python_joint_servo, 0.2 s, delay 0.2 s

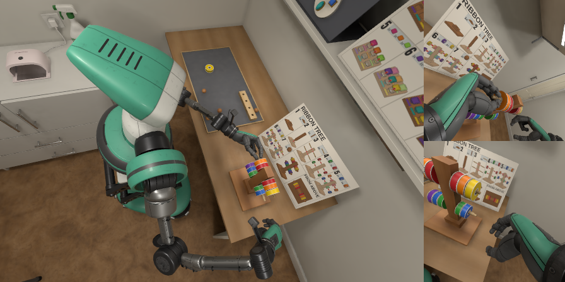R joints -4 51 53 112 81 -96 2, 386 -471 966, -1 31 -95, 100 1 -1, 30, tips 15 24 125, 24 69 126, 6 69 125, -10 40 66, -21 39 59. L joints 47 11 -57 114 12 -40 126, 459 -219 1029, 0 -100 3, -98 1 20, 1, tips 16 -39 124, 24 -54 125, 5 -55 125, -10 -41 57, -22 -41 52. Torso joints 197. Base. Camera 93 -416 1783, 24 37 -90, 95 -30 13
right.servo_j([-0.073, 0.888, 0.932, 1.961, 1.422, -1.672, 0.035])
right.gripper.move(0.030)
right.move_thumb(0.015, 0.024, 0.125)
right.move_index(0.024, 0.069, 0.126)
right.move_middle(0.006, 0.069, 0.125)
right.move_ring(-0.010, 0.040, 0.066)
right.move_little(-0.021, 0.039, 0.059)
left.servo_j([0.815, 0.191, -0.987, 1.986, 0.212, -0.701, 2.197])
left.gripper.move(0.001)
left.move_thumb(0.016, -0.039, 0.124)
left.move_index(0.024, -0.054, 0.125)
left.move_middle(0.005, -0.055, 0.125)
left.move_ring(-0.010, -0.041, 0.057)
left.move_little(-0.022, -0.041, 0.052)
torso.move(0.197)
base.move(0.000, 0.000, 0.000)

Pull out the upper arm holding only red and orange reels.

left.servo_j([0.808, 0.224, -0.977, 2.012, 0.232, -0.696, 2.190])
left.gripper.move(0.000)
left.move_thumb(0.017, -0.054, 0.118)
left.move_index(0.022, -0.047, 0.122)
left.move_middle(0.005, -0.047, 0.122)
left.move_ring(-0.011, -0.042, 0.056)
left.move_little(-0.022, -0.042, 0.051)
